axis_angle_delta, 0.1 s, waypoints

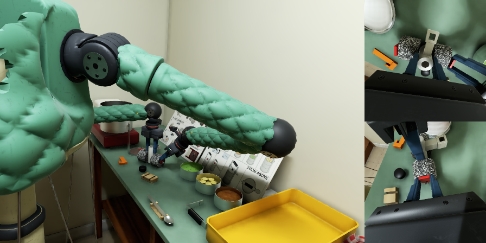R 550 -289 907, 21 66 -72, 95 -31 -1, 25. L 576 -209 922, 0 0 -100, -31 -95 0, 34. Base. Camera -616 -657 1442, 93 23 -27, 26 -96 7

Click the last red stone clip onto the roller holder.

right position: 0.0 0.0 -0.4; gripper: 0.0
left position: 0.0 0.0 0.0; rotation: 0.19 0.03 -0.98 0.8; gripper: 2.4
base: 0.0 0.0 0.0
